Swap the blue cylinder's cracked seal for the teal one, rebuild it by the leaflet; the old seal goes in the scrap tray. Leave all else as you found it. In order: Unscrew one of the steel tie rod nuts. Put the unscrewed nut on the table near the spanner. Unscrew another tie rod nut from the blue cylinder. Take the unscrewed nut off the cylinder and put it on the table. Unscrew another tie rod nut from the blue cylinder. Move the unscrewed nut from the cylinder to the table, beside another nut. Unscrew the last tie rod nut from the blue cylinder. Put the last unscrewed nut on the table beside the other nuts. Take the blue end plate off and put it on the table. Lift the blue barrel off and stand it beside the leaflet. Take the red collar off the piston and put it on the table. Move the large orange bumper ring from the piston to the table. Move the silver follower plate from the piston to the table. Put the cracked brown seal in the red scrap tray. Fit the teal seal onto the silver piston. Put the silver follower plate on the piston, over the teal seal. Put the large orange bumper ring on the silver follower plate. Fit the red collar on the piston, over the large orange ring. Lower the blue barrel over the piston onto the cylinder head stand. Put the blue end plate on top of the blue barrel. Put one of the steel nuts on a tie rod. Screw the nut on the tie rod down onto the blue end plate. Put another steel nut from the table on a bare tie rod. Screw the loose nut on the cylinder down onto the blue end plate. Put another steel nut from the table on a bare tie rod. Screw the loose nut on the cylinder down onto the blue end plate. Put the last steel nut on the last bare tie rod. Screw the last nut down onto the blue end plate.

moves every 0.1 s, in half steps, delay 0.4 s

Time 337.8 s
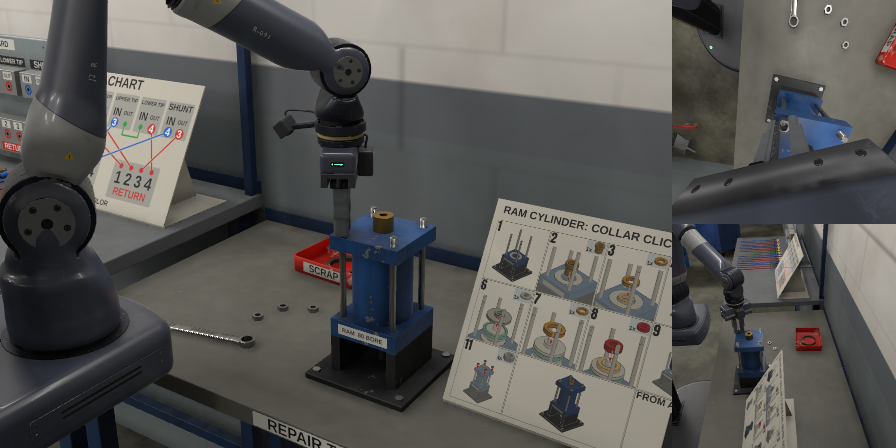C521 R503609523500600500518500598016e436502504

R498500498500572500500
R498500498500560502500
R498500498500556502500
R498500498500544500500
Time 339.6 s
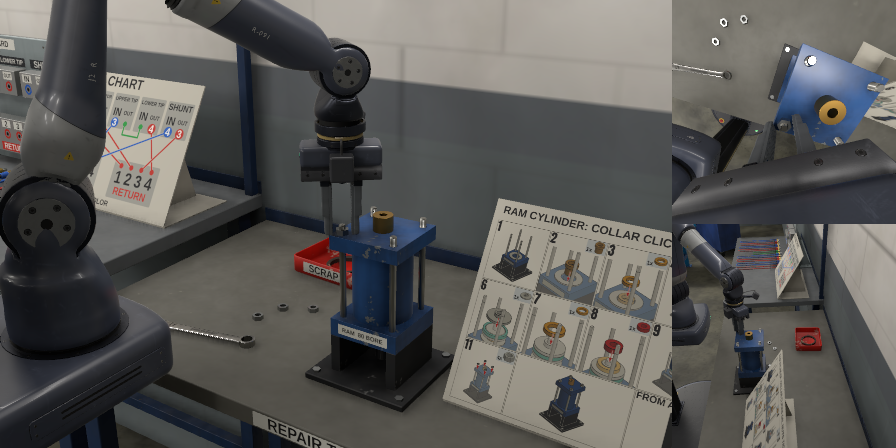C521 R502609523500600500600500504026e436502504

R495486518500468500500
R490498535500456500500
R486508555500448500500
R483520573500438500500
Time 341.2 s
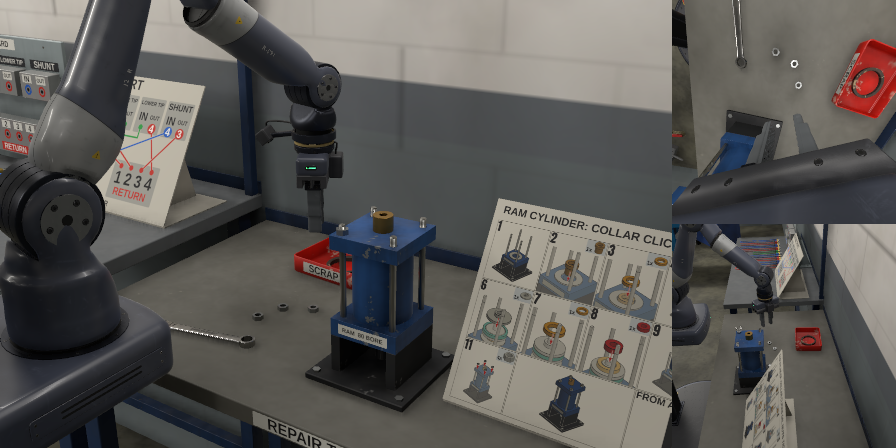C521 R492626566500600499499501600029e444510526

R496576506502438500500
R498556502502458498500
R500540500500478498500
R500524498500492500500
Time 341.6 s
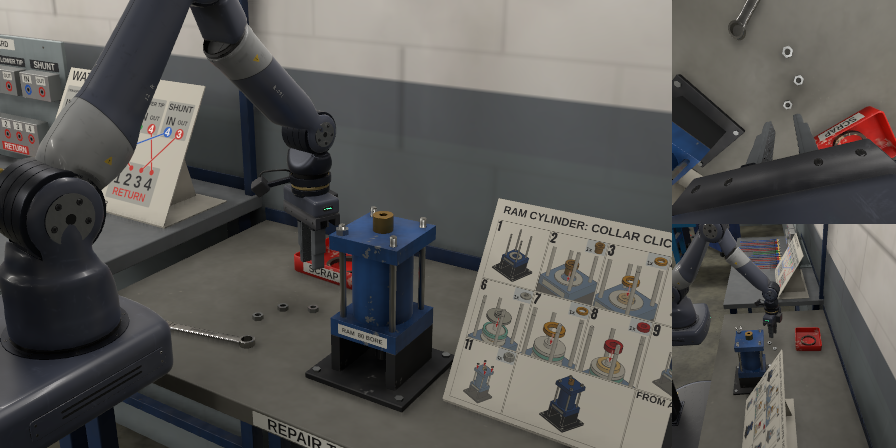C521 R490647574500600499441500581029e452521539

hold
hold
hold
hold
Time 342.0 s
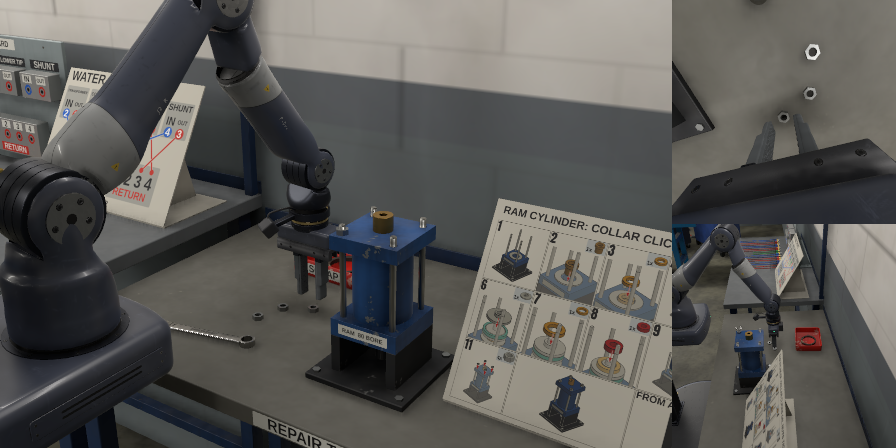C521 R490661576500600500418500557029e458530545

hold
R500512498
R500524498
R500524500
R500516500500502500500
R500510498
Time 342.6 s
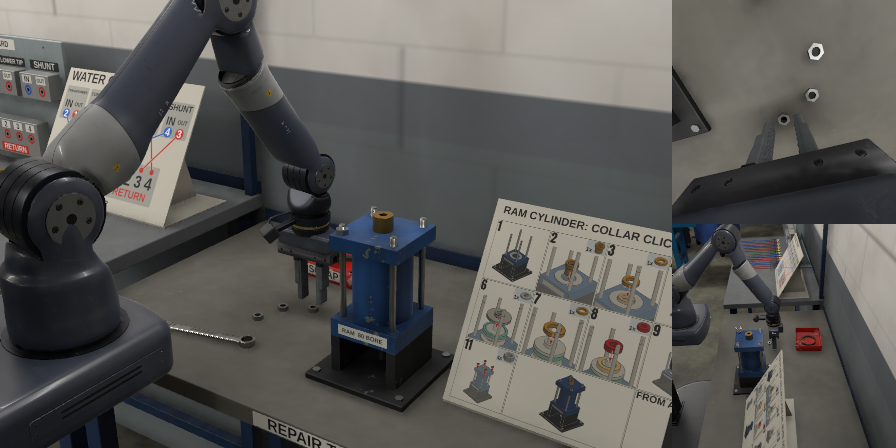C521 R490662576500600500417500556029e458530545

hold
hold
R500498500500500500483
hold
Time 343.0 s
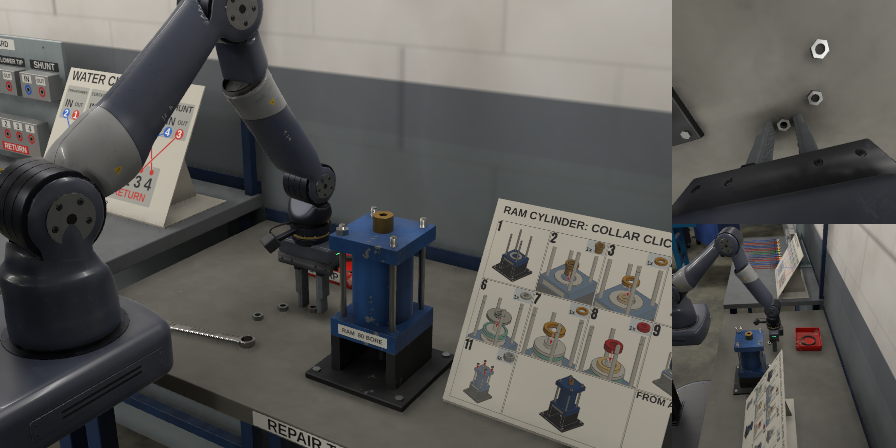C521 R490667576500600500418500557029e460534547

hold
hold
hold
hold
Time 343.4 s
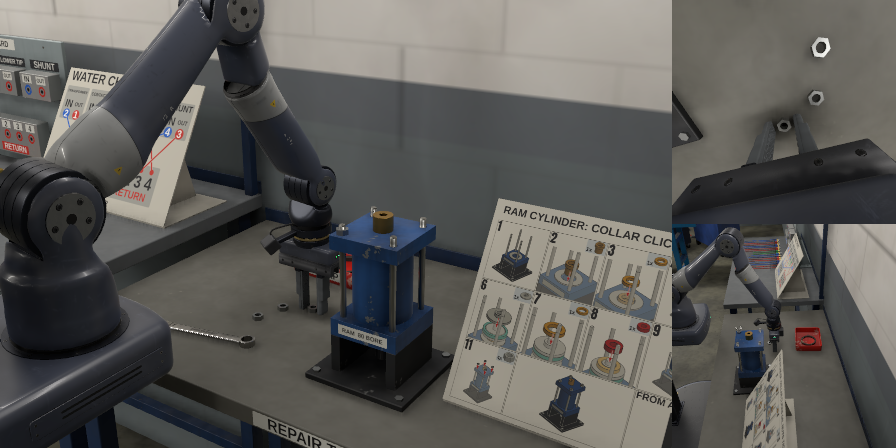C521 R490667576500600500418500557024e460534547

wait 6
R500478498502496500500
R500454498502490500500
R500434496500472500500
R502420496500456500500
R505406492500444500500
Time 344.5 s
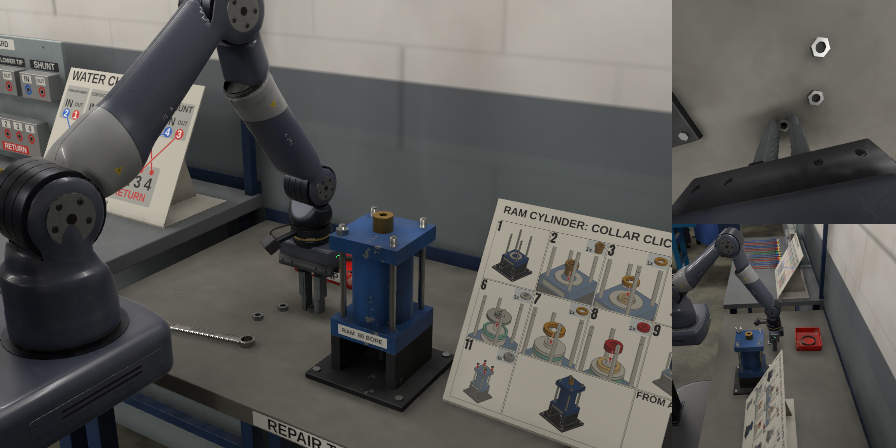C521 R490667576500600500418500557017e460534548

R509398487500438500500
R513396483498436500500
R517398479498436500500
R524400472500434500500
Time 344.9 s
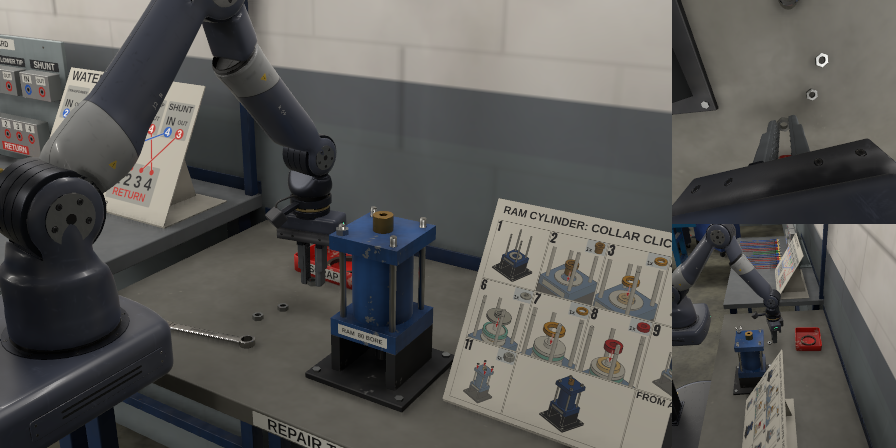C521 R491652575500600500406500535017e455525542

R530404466500436500500
R535412458500436500500
R543420451500436500500
R550430443500436500500
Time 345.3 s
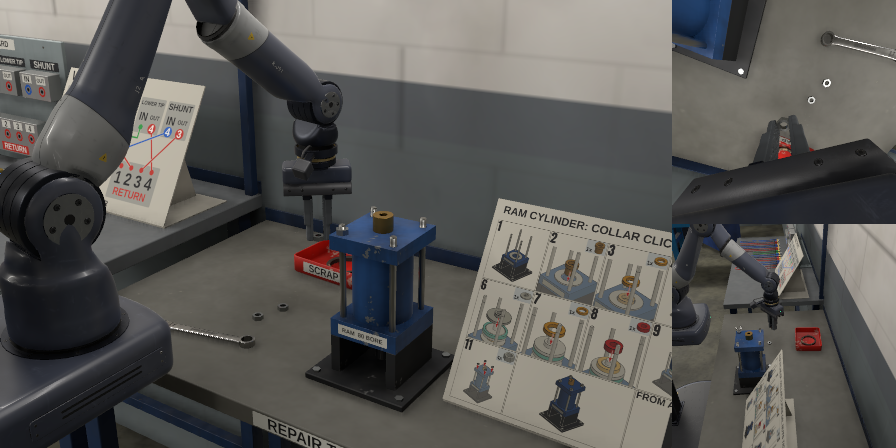C521 R494629571500600500401500487017e447514531

R558438436498434498500
R563452430498434498500
R565464426500434500500
R567478421500434500500
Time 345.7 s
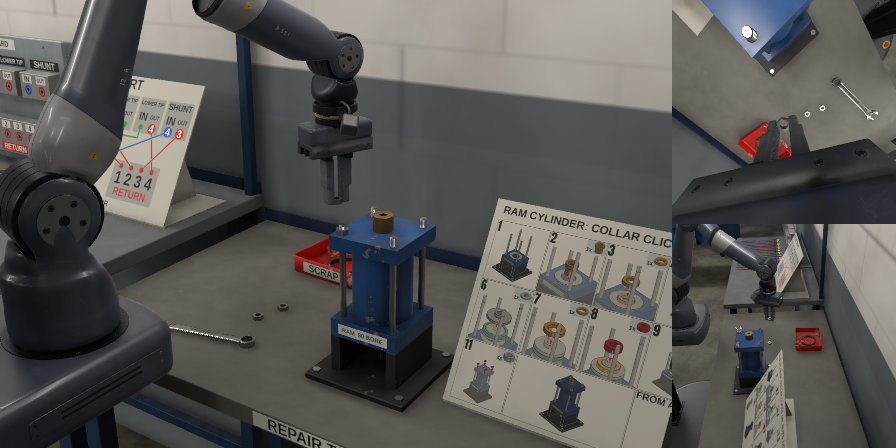C521 R502610562500600501419500442017e443508521

R567490421500436500500
R563502428498442498500
R554508438498448498500
R541510453500456498500
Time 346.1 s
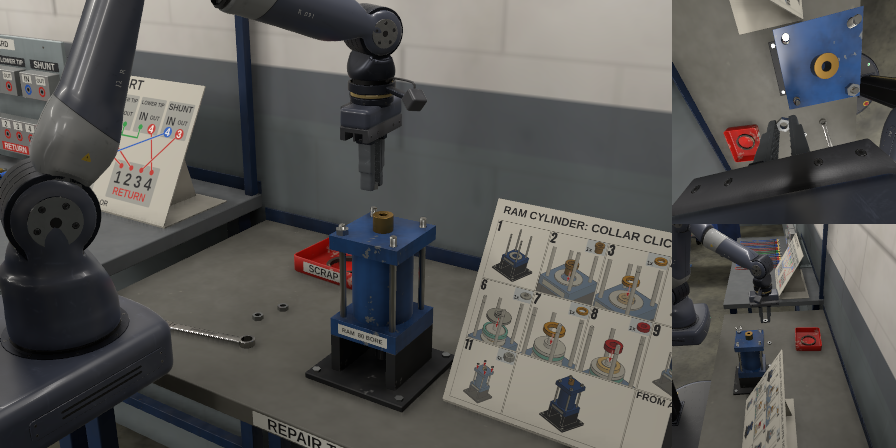C521 R516600546500600501456500410017e445507514

R528512468500464500500
R513518483500478500500
R504522496
R498514500
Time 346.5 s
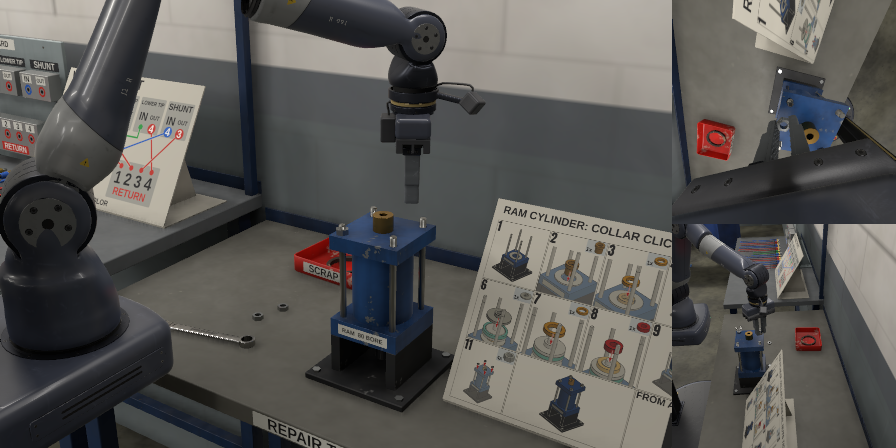C521 R529601531500600500497500400017e453510510

R498504500
hold
hold
hold
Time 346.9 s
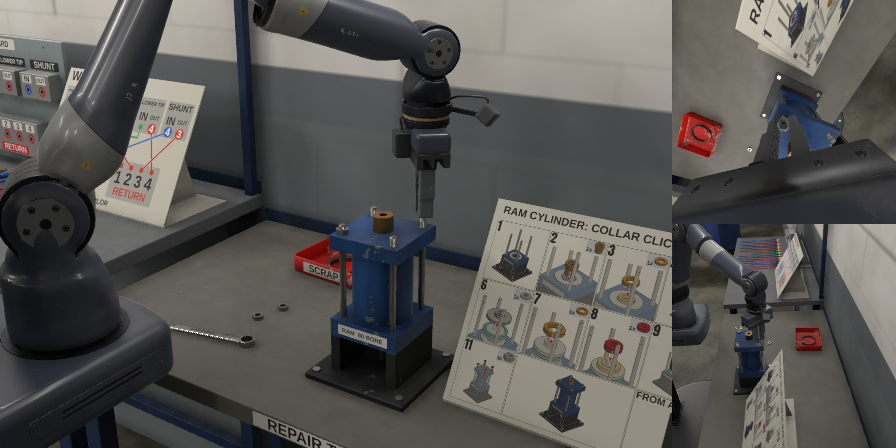C521 R532605528500600500510500401017e456512508

R498498500
hold
R498500500500508500500
R498504500500524500500
R498508500500534500500
R498510500500536500500
R498508500500528500500
R498508498
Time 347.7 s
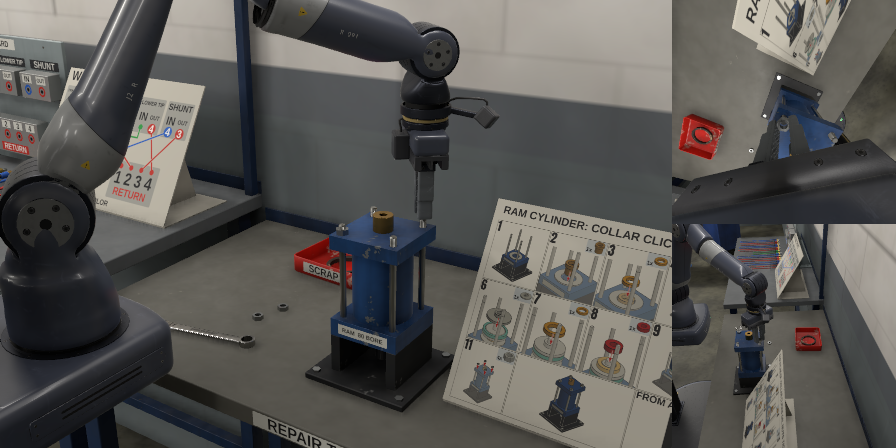C521 R532605528500600500505500400017e456512509

R498506498
hold
R498502500500500500500
hold
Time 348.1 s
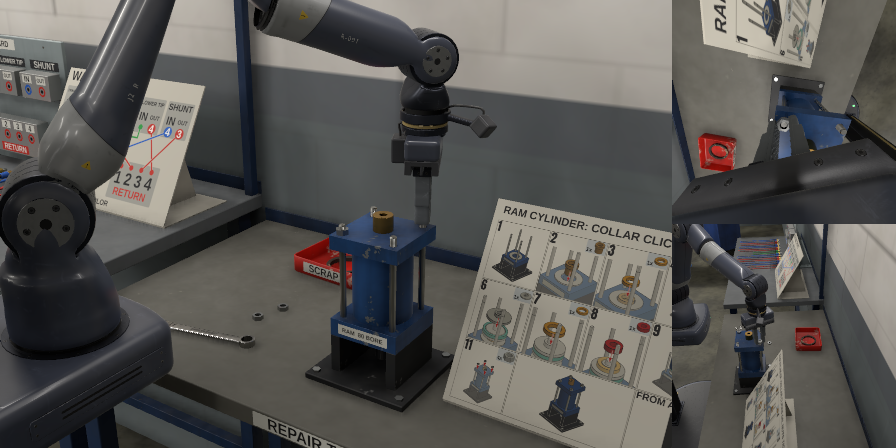C521 R531607528500600500483500402017e457512509

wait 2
R498502500500544500500
R498502500500588500500
R498502498500606500500
R498502498500606500500
R498502498500604500500
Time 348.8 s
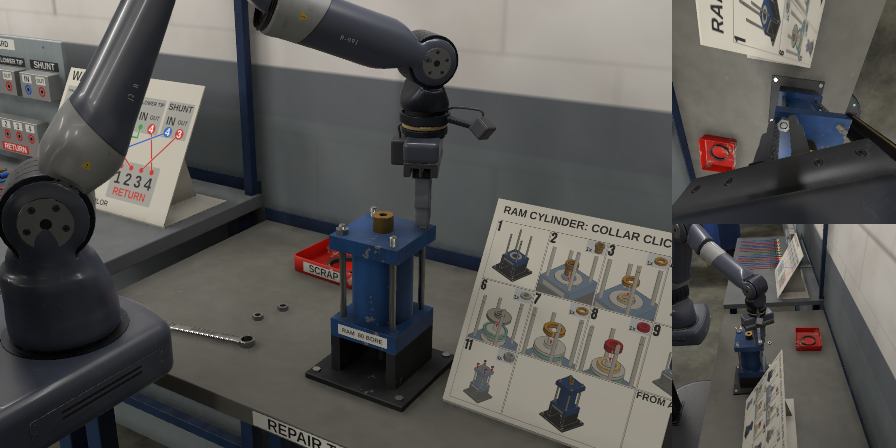C521 R531608528500600500479500402017e457513509

R498502498500606502500
R498502498500606502500
R498502498500606500500
R498502498500606500500
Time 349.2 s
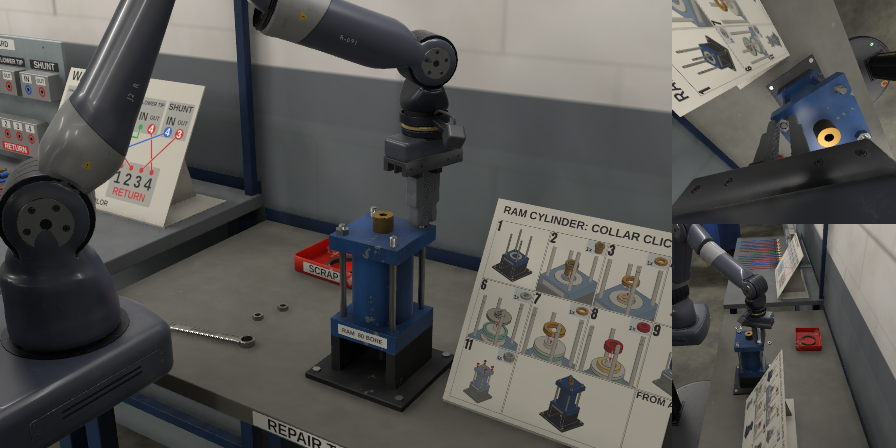C521 R532608528501600500416501445017e457512509

R496502498500606502500
R496502498500606502500
R496502498500606502500
R496502498500606502500
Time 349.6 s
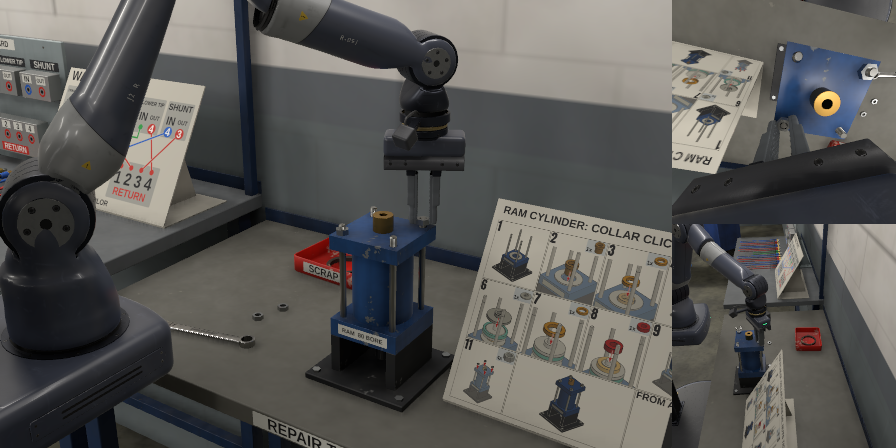C521 R532608528501600500402501521017e457513509

R496502498502606500500
R496502498502606500500
R494502498500606502500
R494502498500606502500
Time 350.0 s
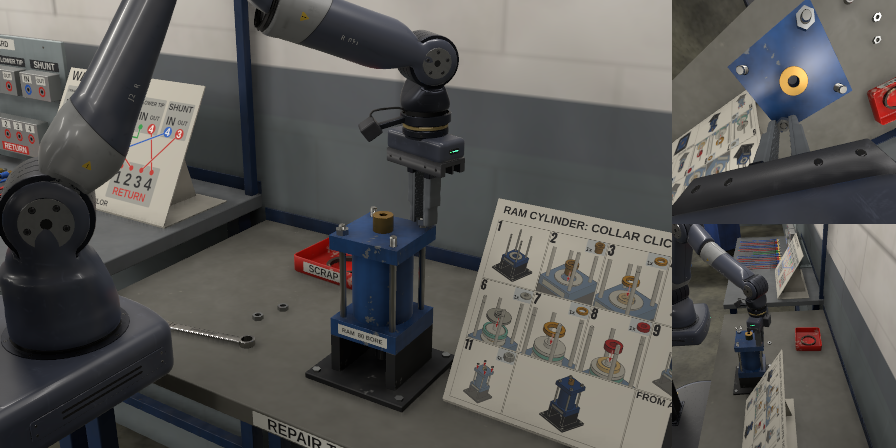C521 R532608528500600500455501589017e457513509

R494502500500606502500
R494502500502606502500
R496502500502606502500
R496502500500606502500
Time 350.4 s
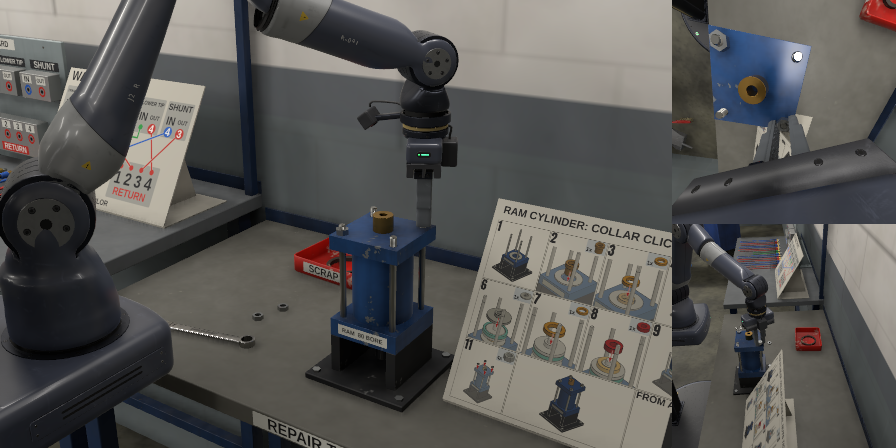C521 R532608528501600500523500597017e457513509

R496502500500606500500
R496502500500606500500
R496502502500606500500
R496502502500604500500
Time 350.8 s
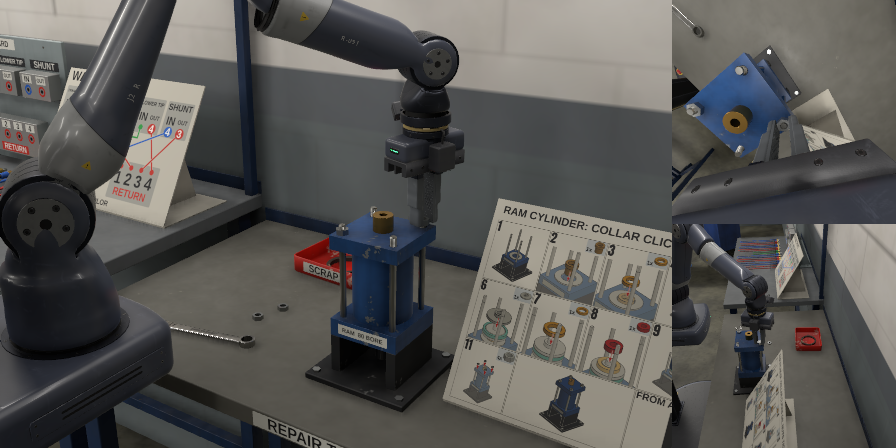C521 R532608528500600500585500552017e457513509

R496502502502606500500
R498502502502606500500
R498502500502600500510
R498500500500564500508
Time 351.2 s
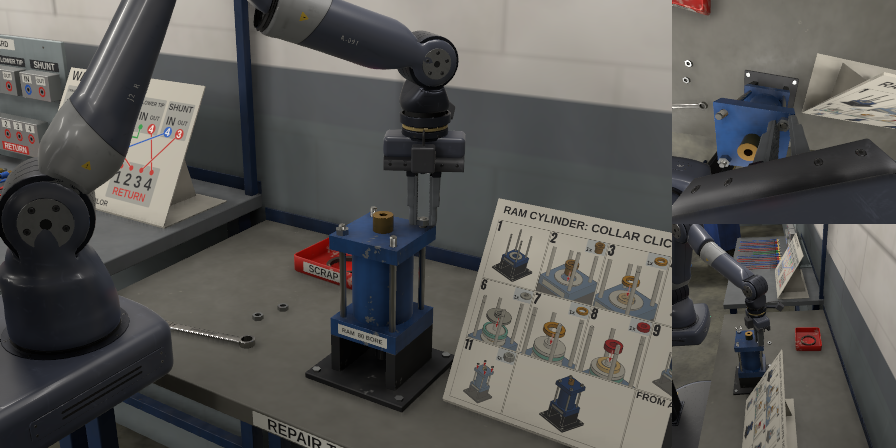C521 R532608528500600499597500476017e457513509

R498500500
hold
R500500500500492500500
R500498500500456500500
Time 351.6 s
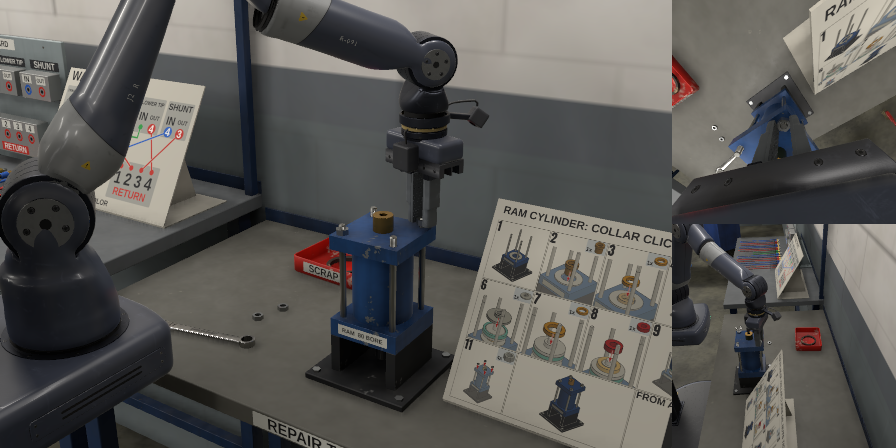C521 R531608528500600500556500417024e457513509

R498498500500416500500
R498498500500396500500
R500500498500392500500
R500500498500394500500
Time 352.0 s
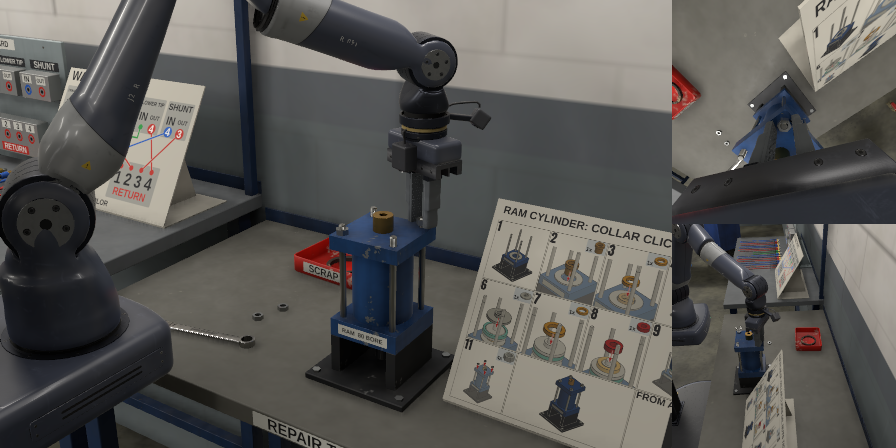C521 R531609528500600500558499419025e457513509

R500498498500392500500
R498498500500392500500
R498498500500394500500
R498500500500394500500
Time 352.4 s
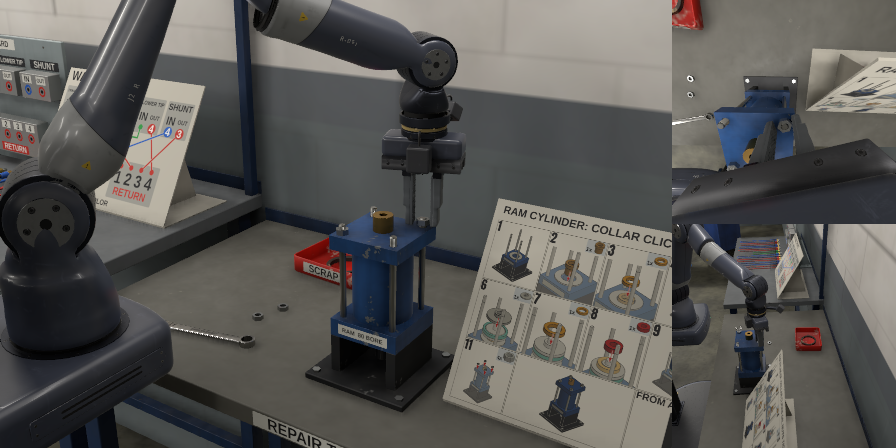C521 R532608528500600500598500481025e457513509

R500498500500392500500
R500498498500392500500
R500498498500394500500
R498500498500394500500
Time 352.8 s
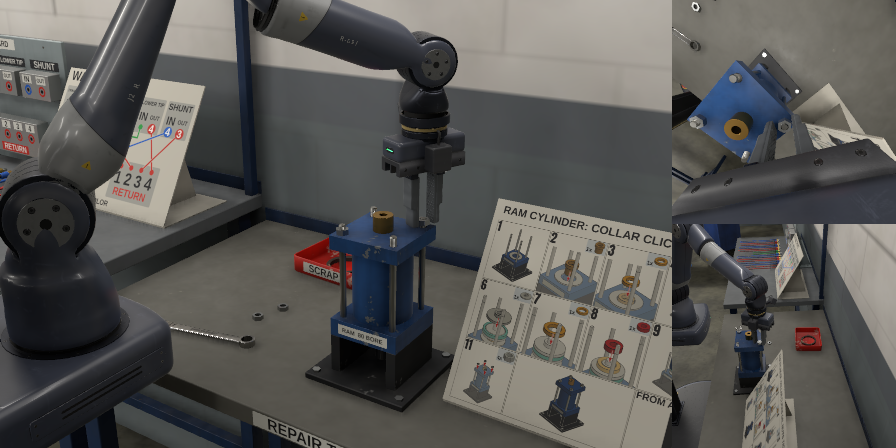C521 R531608528500600500581500558025e457513509

R498500500500394500500
R500500500500392500500
R500498500500394500500
R498498498500392500500
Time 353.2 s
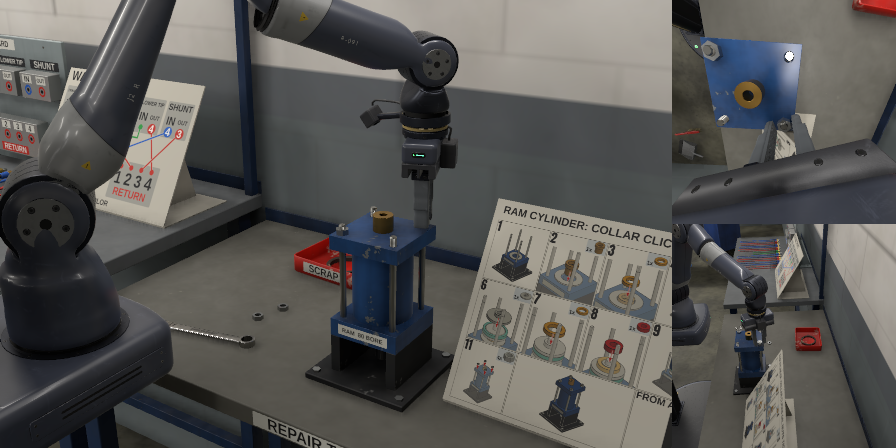C521 R532608528500600500515500599025e457513509

R498498498500392498500
R500500500500394498500
R500500500498392500500
R500498500498394500500
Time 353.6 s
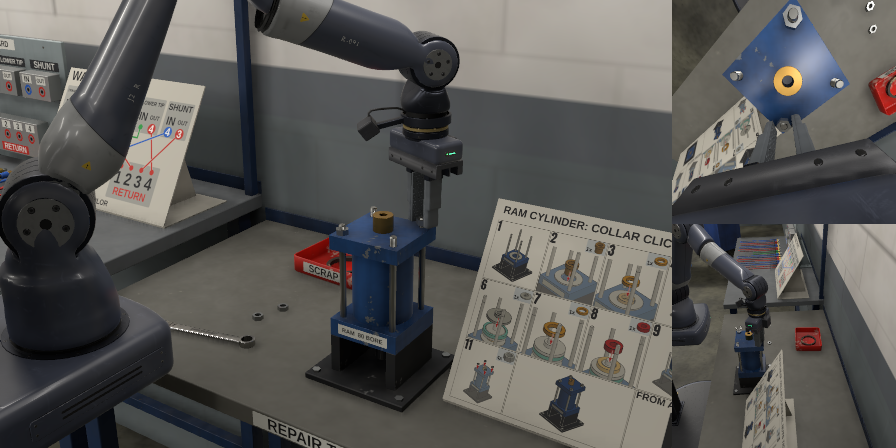C521 R532608528500600500439500579025e458513509

R498498500500392500500
R498498498500394500500
R498500498500394500500
R500500500500392500500
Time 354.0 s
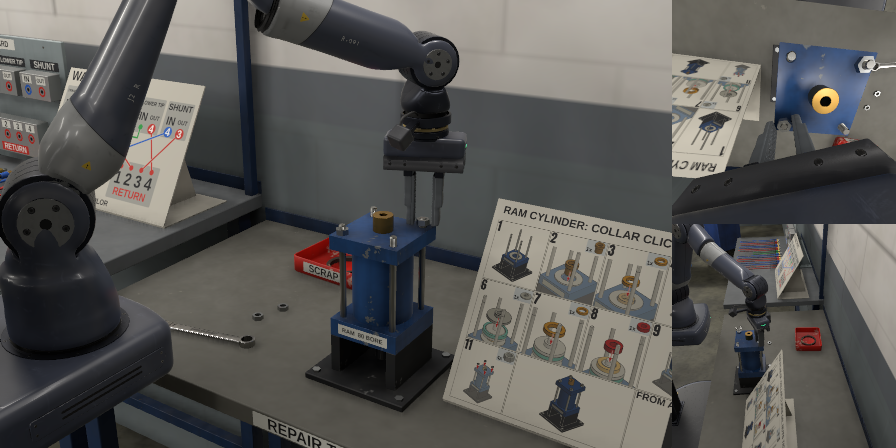C521 R532608528500600500401500510025e458513509

R500498500500400500500
R500498500500436500500
hold
R498500498
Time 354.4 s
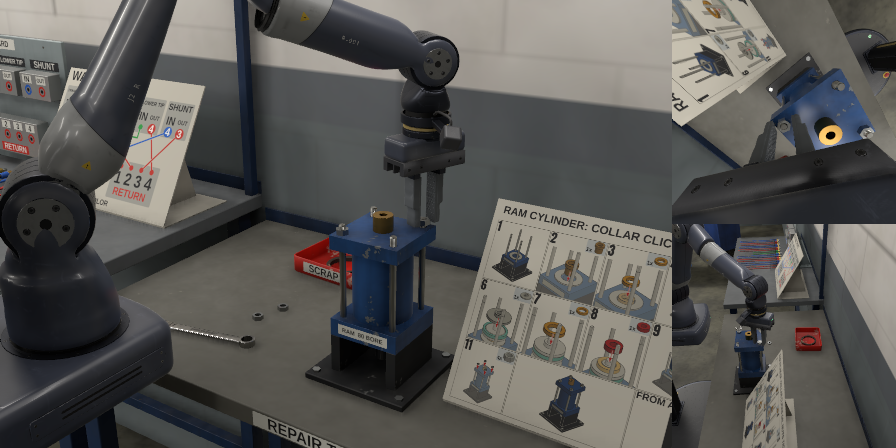C521 R532608528500600500423500436025e458513509

hold
hold
hold
R498498500500500500487
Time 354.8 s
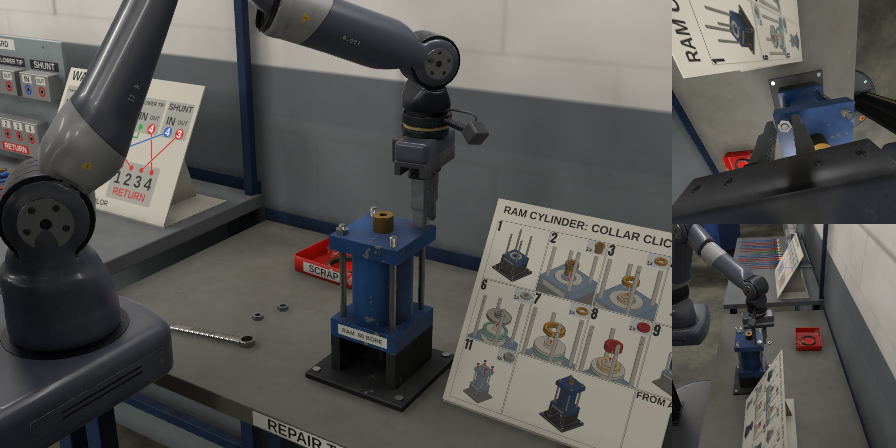C521 R532608528500600500453500412025e458513509

hold
hold
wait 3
R500500500502524498500
R500500500500566498500
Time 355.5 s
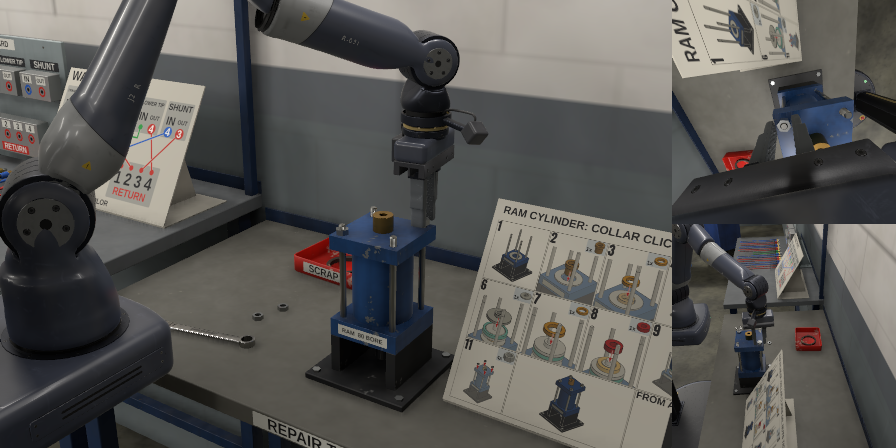C521 R532608528500600500453500412020e458513509

R500500500500596500500
R500500500500604500500
R500500500500606500500
R500500500502608500500
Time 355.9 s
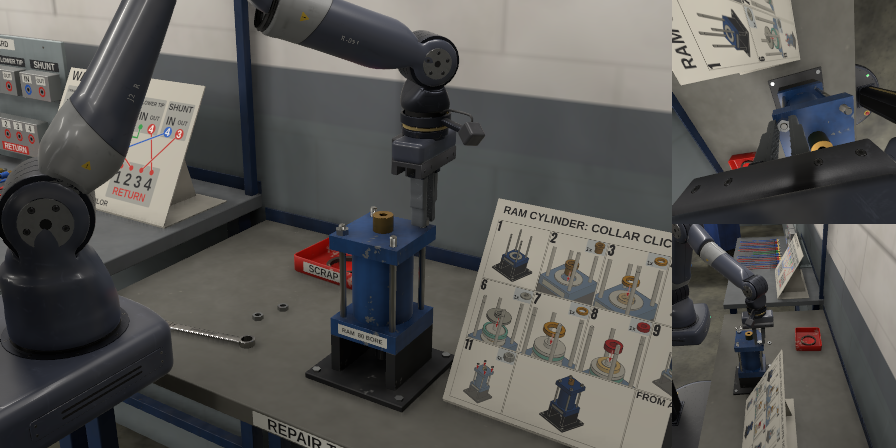C521 R532608528500600500441500419017e457513509

R500500500502608500500
R500500500500606500500
R500500500500606500500
R500500500500608500500
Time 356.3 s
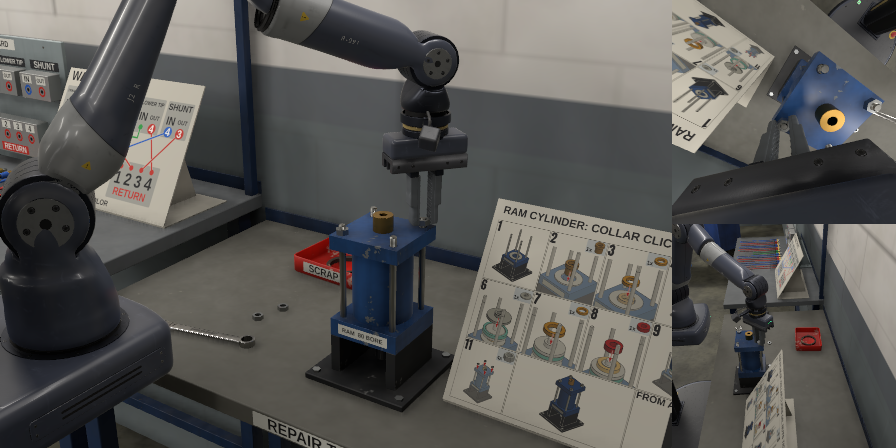C521 R532608528500600500401500485017e458513509

R500500500500606500500
R500500500500608500500
R500500500500608500500
R500500500500608498500
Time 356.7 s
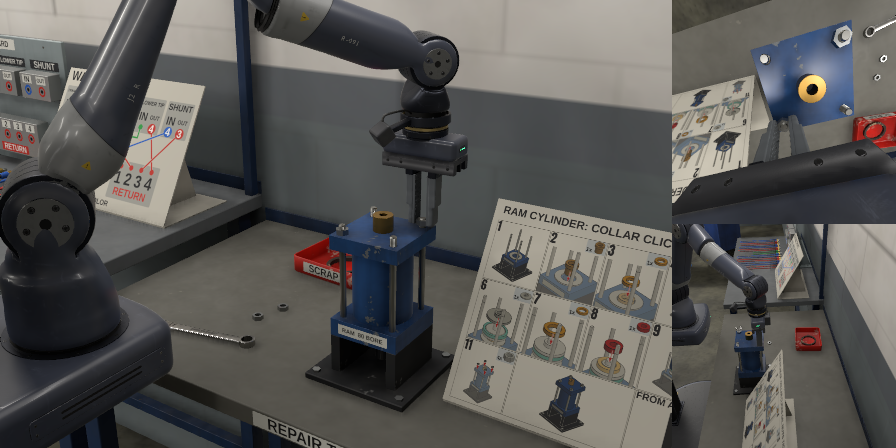C521 R532608528500600500420500561017e458513509

R500500500500606498500
R500500500502606500500
R500500500502608500500
R500500500500606500500
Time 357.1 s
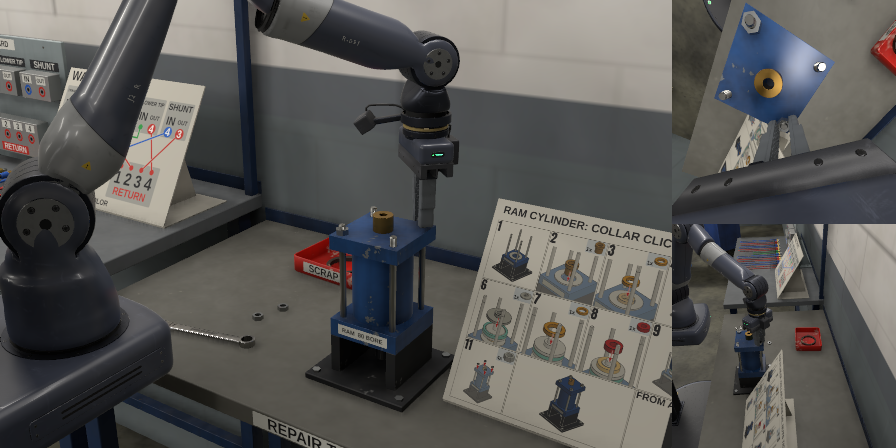C521 R532608528500600500490500599017e458513509

R500500498500606500500
R500500498500608500500
R500500498500606500500
R500500500500606500500
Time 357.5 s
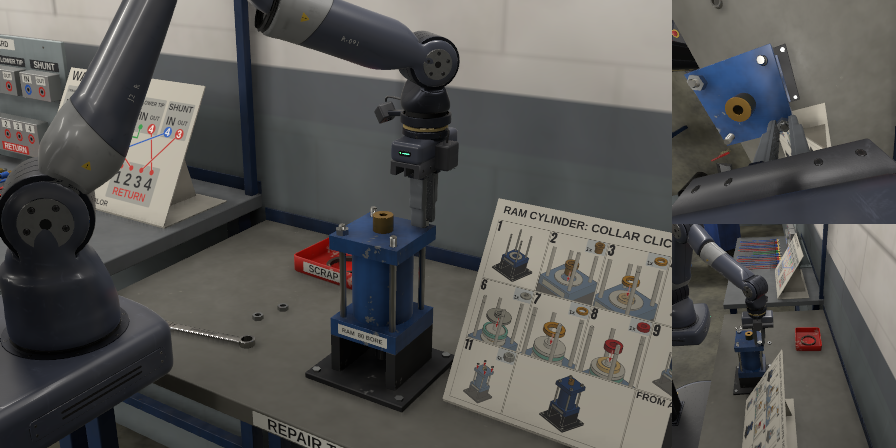C521 R532608528500600500564500577017e458513509

R500500500500608500500
R500500500500606500500
R500500498500608500500
R500500498500608500500
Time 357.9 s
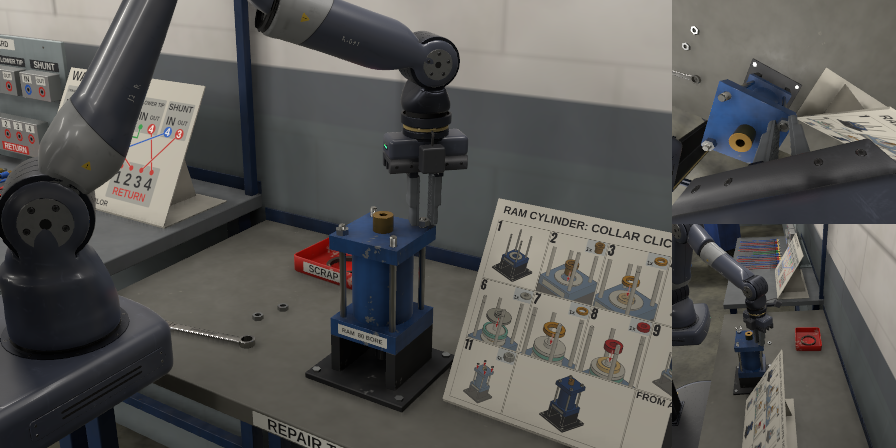C521 R532608528500600500600500507017e458513509

R500500498500584500510
R500500498500542500508
hold
hold
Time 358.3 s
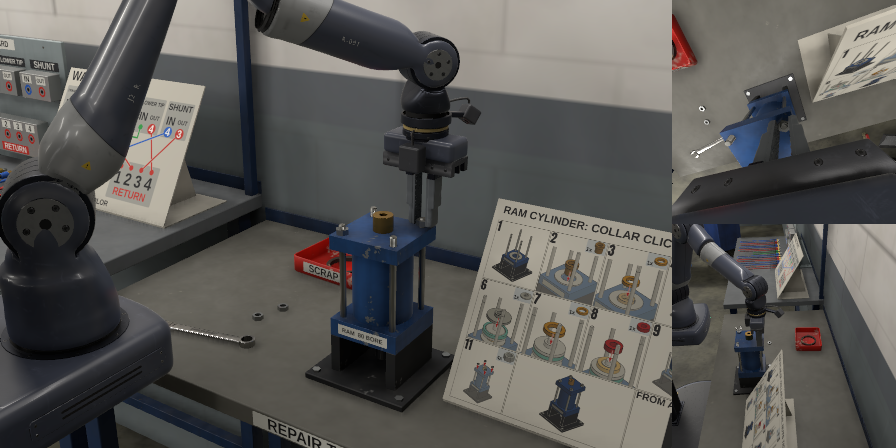C521 R532608528500600500574501433017e458513509

R498498500498474500500
R498498500498432500500
R498500500500402500500
R498500500502394500500
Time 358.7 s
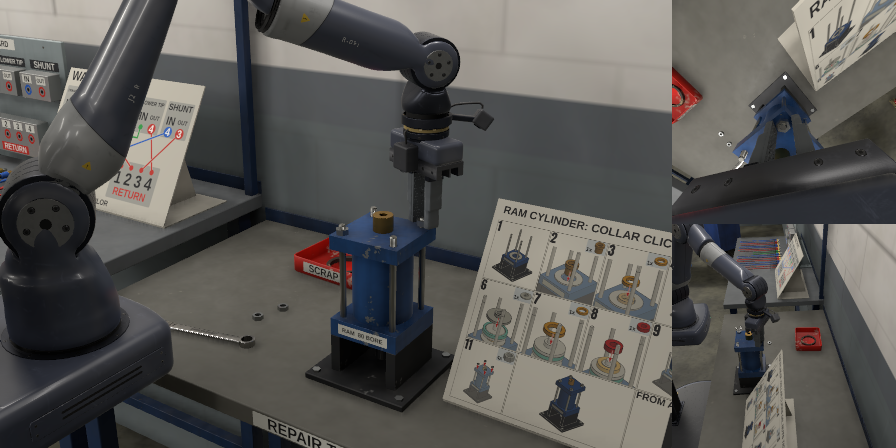C521 R532609528500600500552501415025e458513509

R498498500502394500500
R500498500500392498500
R500500498500394498500
R498500498500394500500
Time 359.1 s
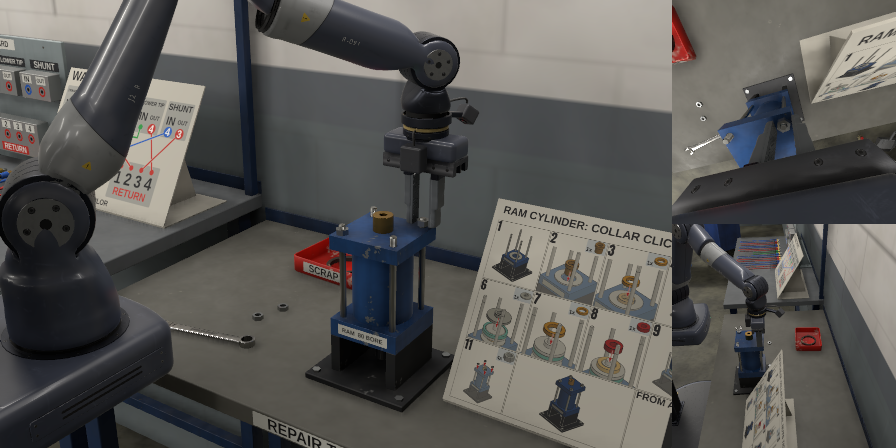C521 R532609528500600500588500453025e458513509

R498498500500392500500
R498498500500394500500
R498498500500394500500
R500498498500392500500
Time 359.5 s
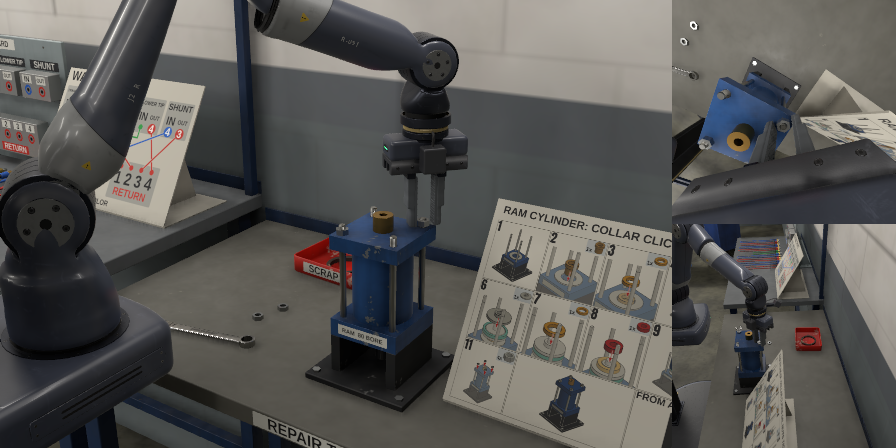C521 R532609528500600500595500531025e458513509

R500498500500394500500
R498500500500394500500
R498500500500392500500
R500500498500394500500
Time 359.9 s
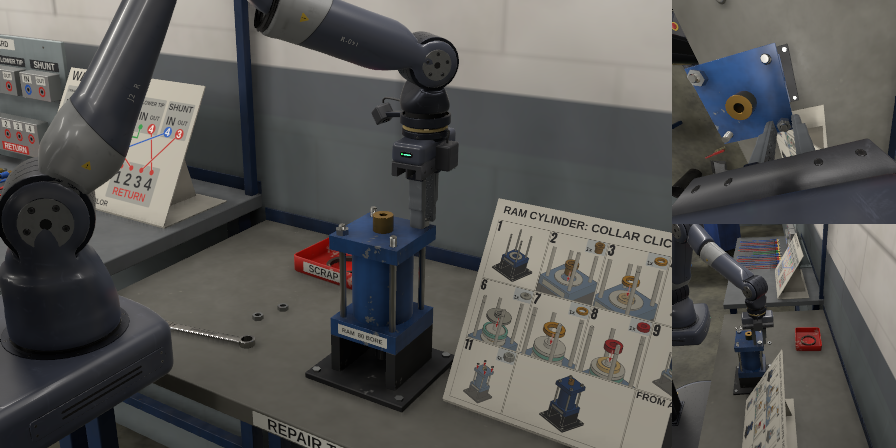C521 R532608528500600500543500590025e457513509

R500500498500394498500
R498500498500392498500
R498498500498392500500
R498498500498392500500
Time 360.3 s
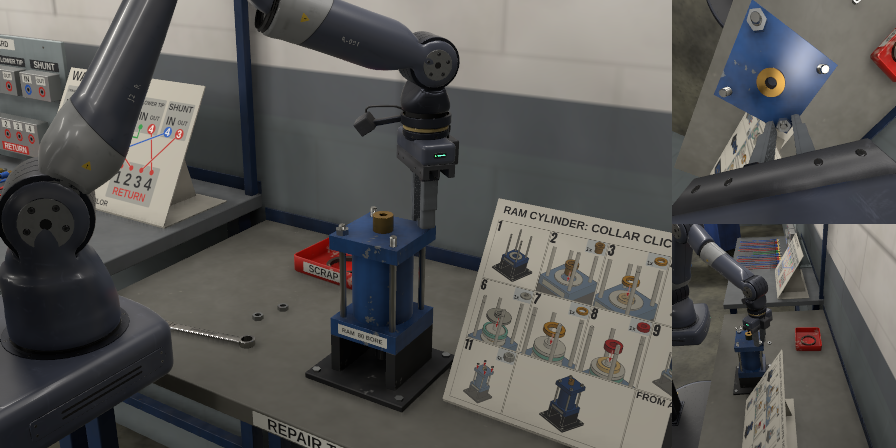C521 R532608528500600500465500594025e458513509

R500498500500392500500
R500498498500394500500
R498500498500392500500
R498500500500394500500
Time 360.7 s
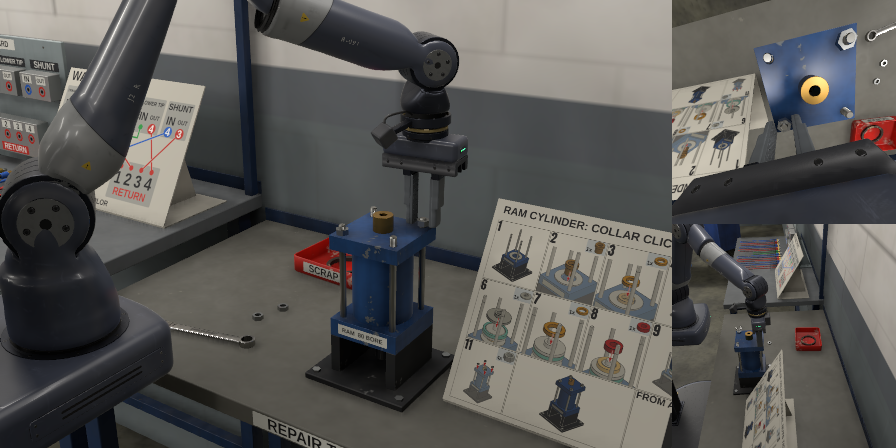C521 R532608528500600500408500539025e458513509

R498498500500394500500
R500498500500392500500
R500500500500416500500
R498500500500460500500
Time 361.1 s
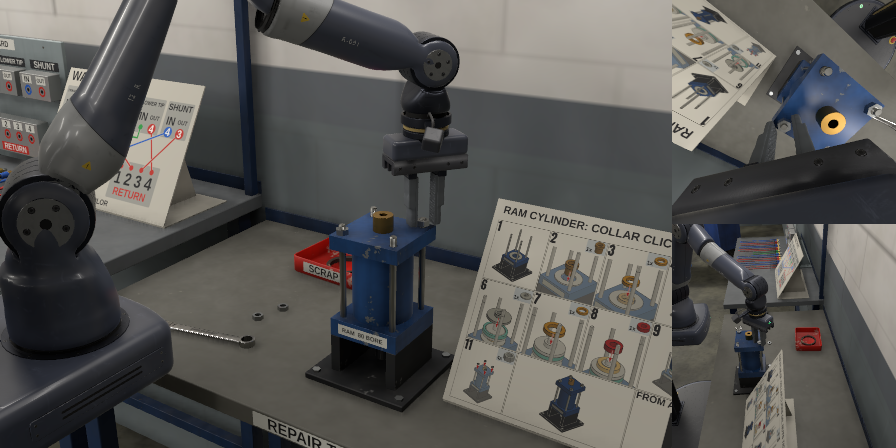C521 R532609528500600500408500461025e458513509

hold
R498498498
hold
hold
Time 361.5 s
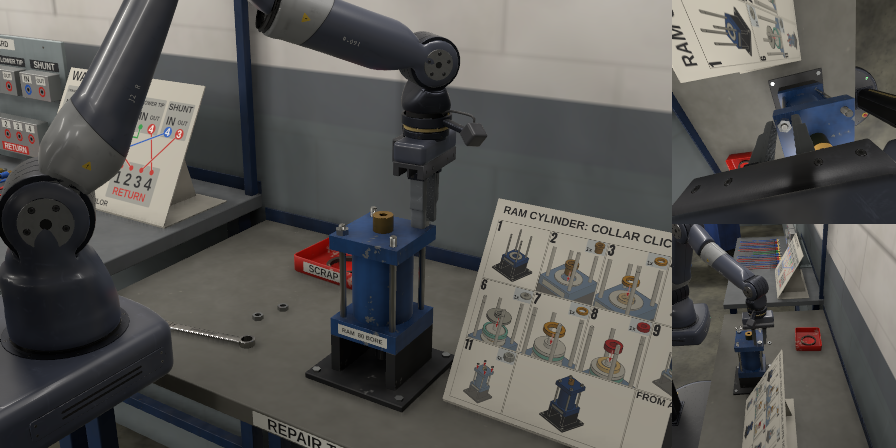C521 R532609528500600500452500412025e458513509

hold
R500500500500500500488
hold
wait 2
R498498500502524500500
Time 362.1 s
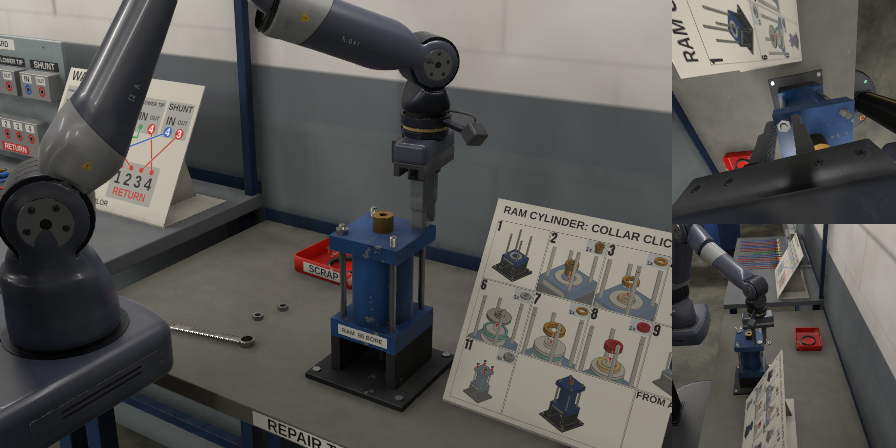C521 R532608528500600500453500412025e458513509

R498498500500566500495
R498498500500596500500
R498498500500606500500
R498498500500606500500
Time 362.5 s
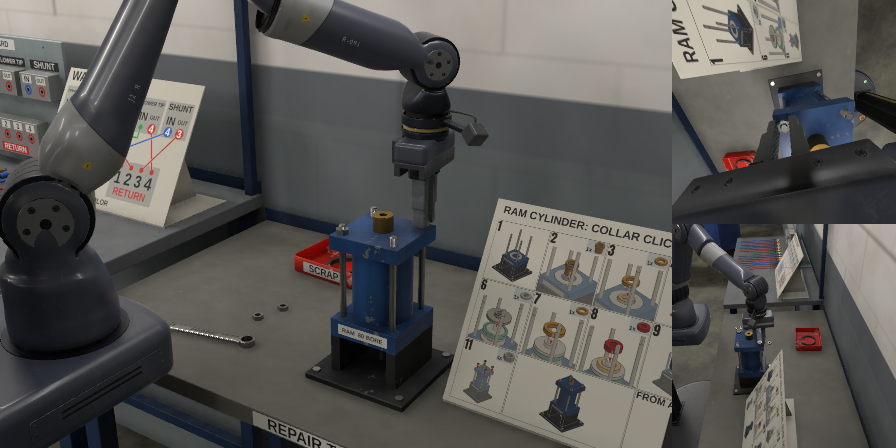C521 R532609528500600500451500413017e458513509

R500498500500608500500
R500498500500606500500
R500498500500606498500
R500498500500608500500
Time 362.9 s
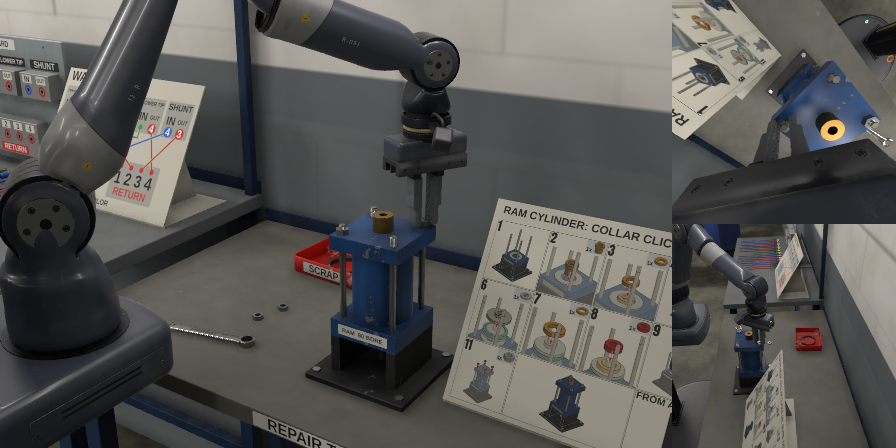C521 R532609528500600500406500466017e458513509

R500498500500606500500
R500498500500608500500
R500498500500608498500
R500498500500606498500
